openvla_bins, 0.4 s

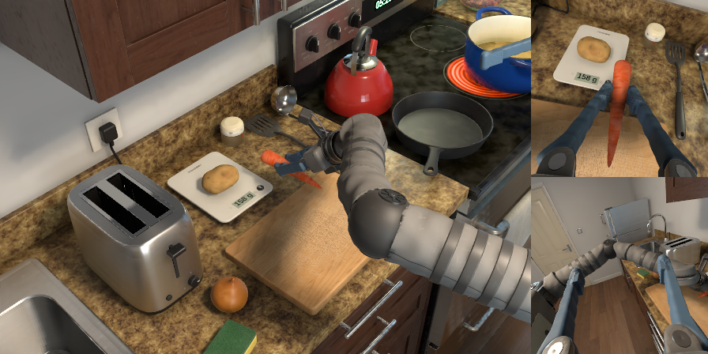R 426 -176 1015, -81 45 -37, -56 -44 70, 124. L 49 -29 1379, -57 18 80, 63 -53 57, 23. Camera 981, -4 -76 -65

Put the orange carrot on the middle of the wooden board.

128 128 128 128 128 128 255 157 173 86 126 120 122 1
